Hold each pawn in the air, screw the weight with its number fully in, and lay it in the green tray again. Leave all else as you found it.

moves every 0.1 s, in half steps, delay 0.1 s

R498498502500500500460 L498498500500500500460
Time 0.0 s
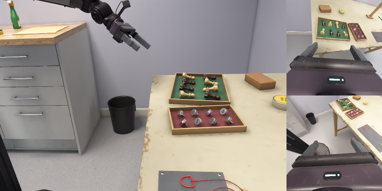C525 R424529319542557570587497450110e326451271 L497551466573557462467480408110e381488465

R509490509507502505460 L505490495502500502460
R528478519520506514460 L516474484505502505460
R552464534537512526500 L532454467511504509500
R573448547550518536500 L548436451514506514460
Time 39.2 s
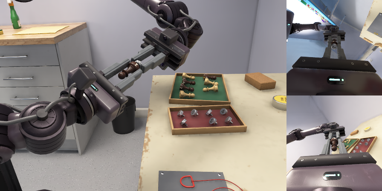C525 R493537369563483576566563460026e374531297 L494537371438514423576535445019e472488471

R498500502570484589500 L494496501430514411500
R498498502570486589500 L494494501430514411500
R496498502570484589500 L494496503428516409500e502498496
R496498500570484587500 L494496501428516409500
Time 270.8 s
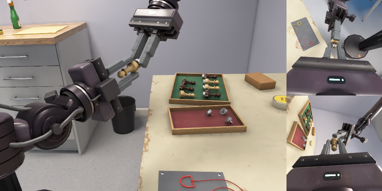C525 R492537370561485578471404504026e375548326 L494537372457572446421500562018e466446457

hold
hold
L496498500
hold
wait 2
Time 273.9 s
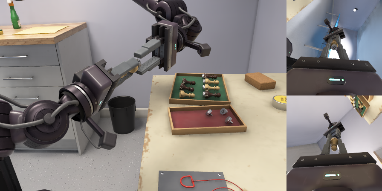C525 R492537370561485578465583544026e372541306 L494536372440515422511404473030e471487473

R498498502432518409500 L496496502566482586500
R496498502432518411500 L496498504568482589500
R496496502430518411500 L494498503568482589500
R496498500430518411500 L494496501568484587500
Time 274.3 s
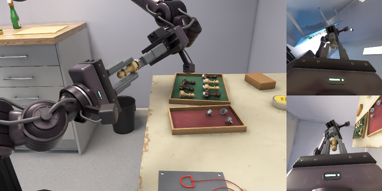C525 R492537370561484578532594493026e372535300 L495536372440515421567456440030e471487473

R496498500432516411500 L494496501566484586500
R498498500432516411500 L494496501566482588500
R498498500430518409500 L494496503570482591500
R496498500430518409500 L494496503570482591500
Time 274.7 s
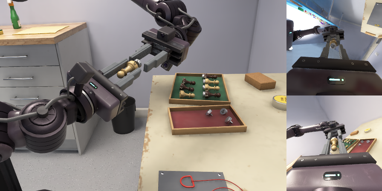C525 R492537370560484578577537448026e375528296 L495536372440515422577538449030e470488473

R496498500432518411500 L494498501570482591500
R498498500432518411500 L494498501570482591500
R498498500430518411500 L496496502568482591500
R498498502440514425500 L496498502563484584500
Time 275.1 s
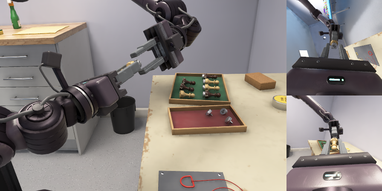C525 R492537369561485578565453440026e378521293 L494536372440515422531595495030e470488473

R496498502468508460500 L496498502551488566500
R496498500491502489500 L494498501535492544482
L494496501516496520500
L494496501504498504500
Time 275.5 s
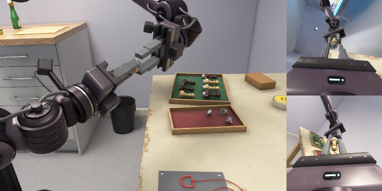C525 R492537370560485578546427450026e380516293 L495536372440515422487595528030e471488473

hold
hold
hold
hold
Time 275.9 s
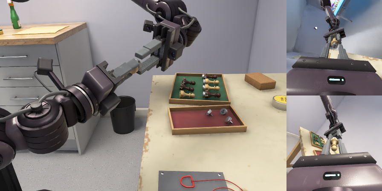C525 R492537370560485578546427450026e380516293 L495536372440515421486595529022e470488473

hold
R498500502513498514500 L494496501490504485500
R498500502539490549500 L494496501461510451500
R496500500559484577500 L494496499439516422500
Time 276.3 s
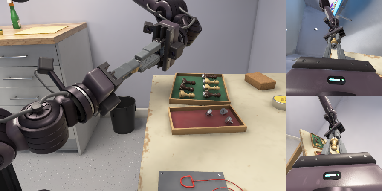C525 R492537370561484578554436445026e380518293 L495536372440516422497597522018e470488473

R496498500568482589500 L492496499432518411500
R496498502570482589500 L492496501432516409500
R496498502570482589500 L494498501430516409500
R496496502570482589500 L494498499430518409500
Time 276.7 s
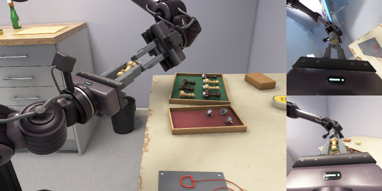C525 R492537370560484578580515442026e376525294 L494536372440515422558576470018e470487473

R498496502568482589500 L496498500432516409500
R498496504568482589500 L496498500432516408500
R496496504570482589500 L496498500432516408500
R496496504570482589500 L496500500430516409500
